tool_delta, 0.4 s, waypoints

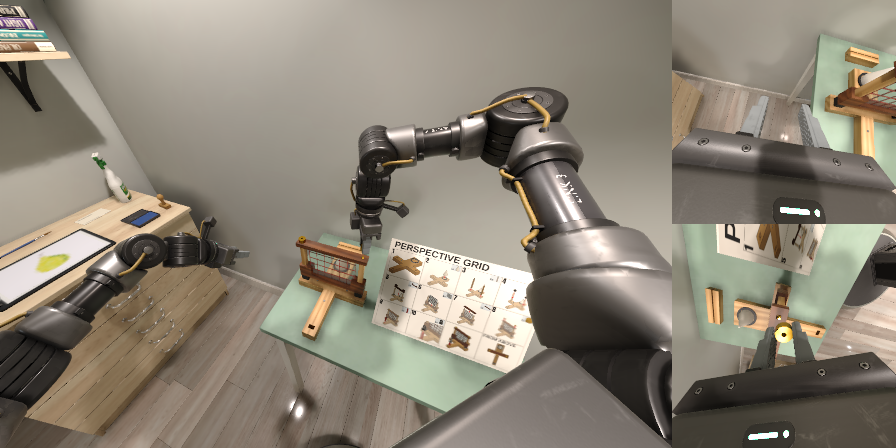R 82 457 461, 0 100 0, 10 0 -99, 23. L -321 542 519, 27 70 66, 93 0 -38, 43. Base. Head -23 39. Camera 1521, 0 63 78, 100 0 0

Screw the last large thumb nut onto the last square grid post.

R502492506500500496478 L500500500 B500500500
